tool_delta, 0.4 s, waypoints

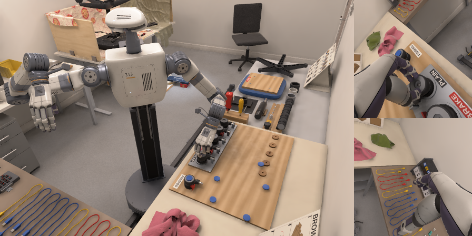R -506 543 791, 0 100 0, 25 0 -97, 96, tips 15 -12 123, 21 106 124, 4 106 125, -13 107 122, -28 104 102. L 79 876 929, 0 100 -2, 63 1 77, 21, tips 14 -29 123, 24 -66 125, 6 -65 125, -10 -40 66, -21 -39 60. Base. Camera 959, -3 58 81, 100 5 0

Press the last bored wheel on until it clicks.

R502503500500500500500 L499502513498501500482t501495499i500502500m500503499r500500498l500500498 B500500500
